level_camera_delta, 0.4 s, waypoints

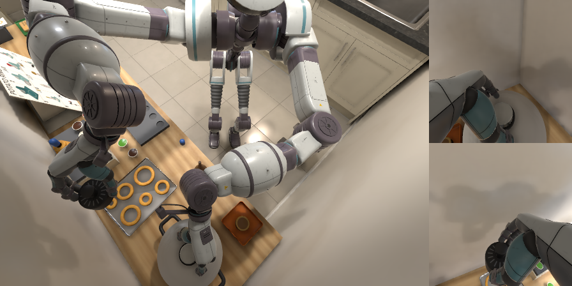R -283 498 101, 2 92 -40, -100 0 -5, 66, tips 21 14 153, 30 101 155, 5 100 155. L -59 710 -43, -35 91 -23, -55 -1 83, 60, tips 21 -3 153, 21 -113 155, 9 -54 93. Base. Camera 1736, 2 90 43, 100 -2 0

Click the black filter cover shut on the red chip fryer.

R513509492499497500485t503538492i499474496m501487498 L508484504500499500501t500500500i500500500m500500500 B500500500
